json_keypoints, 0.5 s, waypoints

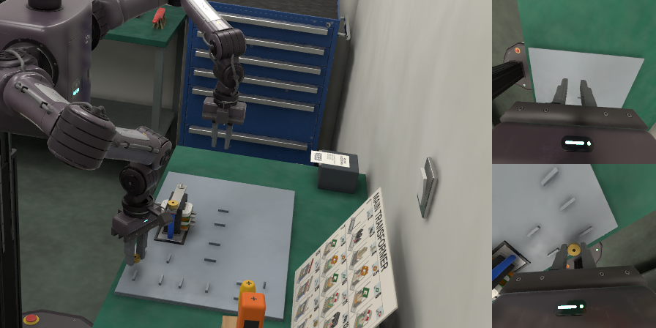R 328 -186 41, 0 0 -100, -49 -87 0, 25. L 451 246 147, 0 0 -100, 100 1 0, 24. Base. Camera 618 -1462 975, -5 89 -46, 99 11 12
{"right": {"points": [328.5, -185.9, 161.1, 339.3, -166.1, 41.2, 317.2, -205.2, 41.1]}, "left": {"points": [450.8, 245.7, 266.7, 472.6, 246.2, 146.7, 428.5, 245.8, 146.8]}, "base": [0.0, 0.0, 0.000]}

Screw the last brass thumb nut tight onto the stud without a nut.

{"right": {"points": [338.0, -142.1, 228.8, 335.5, -123.6, 108.9, 339.8, -159.7, 108.7]}, "left": {"points": [450.5, 246.1, 266.8, 472.3, 246.5, 146.8, 428.2, 246.2, 146.8]}}
